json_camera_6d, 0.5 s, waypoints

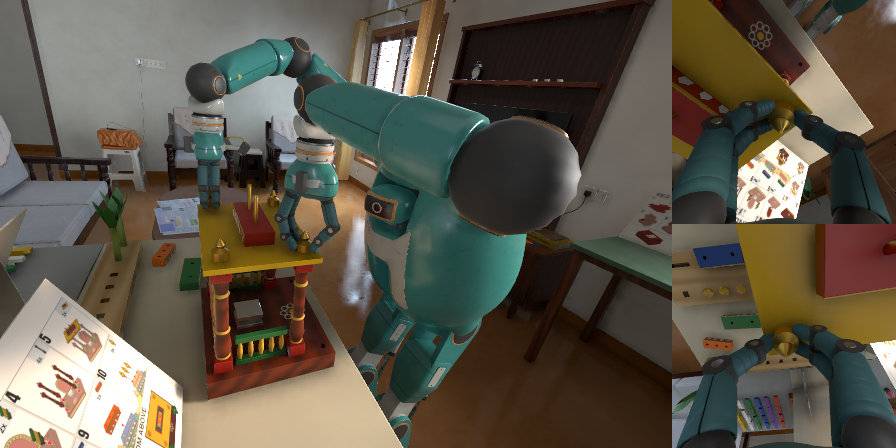R -277 -55 686, -12 92 39, 31 40 -86, 18, tips 0 -18 145, 12 16 146, -12 18 147. L -53 32 547, -12 92 38, 91 26 -32, 18, tips 0 17 145, 12 -17 146, -12 -18 146. Base. Camera 539, 12 -92 -38
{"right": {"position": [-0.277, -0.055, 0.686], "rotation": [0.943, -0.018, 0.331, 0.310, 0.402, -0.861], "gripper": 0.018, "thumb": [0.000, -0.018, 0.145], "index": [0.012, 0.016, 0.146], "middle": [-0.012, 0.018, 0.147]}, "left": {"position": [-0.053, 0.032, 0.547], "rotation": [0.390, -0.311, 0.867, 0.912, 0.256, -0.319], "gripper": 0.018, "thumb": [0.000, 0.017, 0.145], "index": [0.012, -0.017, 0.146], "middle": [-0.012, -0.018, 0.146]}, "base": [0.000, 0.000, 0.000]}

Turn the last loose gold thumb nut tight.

{"right": {"position": [-0.277, -0.055, 0.686], "rotation": [0.972, 0.027, 0.233, 0.203, 0.400, -0.894], "gripper": 0.003, "thumb": [0.000, -0.001, 0.137], "index": [0.012, 0.003, 0.141], "middle": [-0.012, 0.003, 0.141]}, "left": {"position": [-0.053, 0.032, 0.547], "rotation": [0.492, -0.282, 0.824, 0.862, 0.287, -0.417], "gripper": 0.003, "thumb": [0.000, 0.001, 0.138], "index": [0.012, -0.004, 0.141], "middle": [-0.012, -0.004, 0.141]}, "base": [0.000, 0.000, 0.000]}
